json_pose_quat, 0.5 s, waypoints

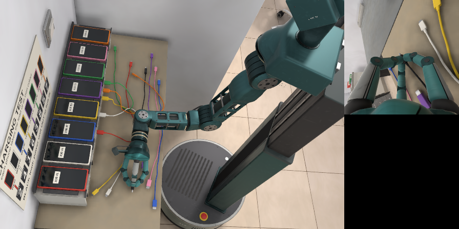R 302 392 35, -30 79 -53, 19 -50 -85, 3, tips 0 -4 147, 11 6 151, -11 6 151. Base. Camera 205 733 1228, 7 -49 -87, -89 -41 17
{"arm": {"position": [0.302, 0.392, 0.035], "rotation": [0.474, -0.862, -0.157, 0.088], "gripper": 0.003, "thumb": [0.000, -0.004, 0.147], "index": [0.011, 0.006, 0.151], "middle": [-0.011, 0.006, 0.151]}, "base": [0.000, 0.000, 0.000]}

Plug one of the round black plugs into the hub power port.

{"arm": {"position": [0.302, 0.392, 0.044], "rotation": [0.475, -0.861, -0.157, 0.089], "gripper": 0.000, "thumb": [0.000, -0.003, 0.146], "index": [-0.003, -0.001, 0.143], "middle": [0.002, -0.001, 0.142]}}
